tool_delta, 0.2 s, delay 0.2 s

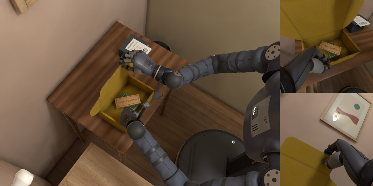R -40 978 581, -78 53 32, -45 -84 30, 8, tips 16 32 124, 21 56 125, 4 53 125, -13 52 122, -29 55 110. L 24 1195 437, 43 85 31, 81 -21 -55, 2, tips 15 -38 125, 21 -53 126, 4 -58 126, -12 -58 122, -28 -54 109. Base. Camera 1264, 3 91 42, 100 -3 0

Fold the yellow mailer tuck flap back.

R503478485470500495492t502522492i499487495m500495498r501496498l502498499 L500500501500500500498t502476491i499511495m500507497r500502499l501501499 B500500500
